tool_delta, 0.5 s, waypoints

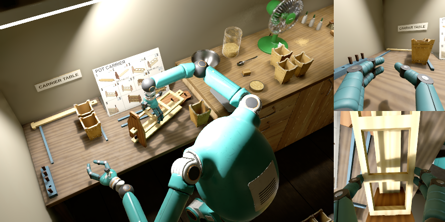R -110 1318 1128, 2 100 3, 75 0 -66, 106, tips 0 -64 145, 12 59 147, -12 59 147. L -404 1362 839, -77 -2 63, 63 8 77, 22, tips 0 20 145, 12 -19 147, -12 -19 147. Base. Camera 1443, -2 75 66, 100 2 0

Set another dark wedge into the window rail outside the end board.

R500500499500500500485t500537499i500471500m500470500 L488432516562492491501t500500500i500501500m500500500 B500500500
